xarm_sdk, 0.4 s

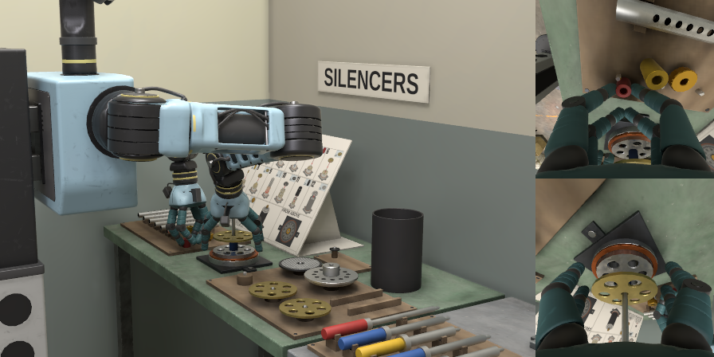R 411 99 49, 22 32 -92, -82 57 0, 105, tips 19 -61 131, 19 61 131, -19 61 131, -19 -61 131. L 378 249 22, 2 -14 -99, 98 18 0, 14, tips 19 14 131, 19 -17 131, -19 -7 128, -19 6 129. Base. Camera -359 -1374 502, 50 85 -18, 86 -51 0
right.set_servo_cartesian([410.9, 99.2, 49.0, 179.8, 22.9, -124.8])
right.set_gripper_position(801)
right.move_thumb(18.6, -60.7, 131.4)
right.move_index(18.6, 60.8, 131.2)
right.move_middle(-18.6, 61.1, 131.1)
right.move_ring(-18.6, -61.0, 130.9)
left.set_servo_cartesian([378.3, 249.0, 22.3, -179.9, 8.0, 100.4])
left.set_gripper_position(110)
left.move_thumb(18.6, 13.6, 131.2)
left.move_index(18.6, -17.0, 131.3)
left.move_middle(-18.6, -7.0, 128.5)
left.move_ring(-18.6, 6.5, 128.6)
base.move(0.0, 0.0, 0.0)

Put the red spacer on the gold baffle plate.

right.set_servo_cartesian([394.4, 75.8, 82.4, 179.9, 22.9, -124.8])
right.set_gripper_position(806)
right.move_thumb(18.6, -60.9, 131.3)
right.move_index(18.6, 60.4, 131.9)
right.move_middle(-18.6, 61.8, 130.6)
right.move_ring(-18.6, -61.1, 130.8)
left.set_servo_cartesian([379.0, 247.8, 39.7, -179.9, 8.0, 100.4])
left.set_gripper_position(0)
left.move_thumb(18.6, 4.9, 128.2)
left.move_index(18.6, -3.5, 126.3)
left.move_middle(-18.6, -3.4, 126.9)
left.move_ring(-18.6, 3.0, 127.1)
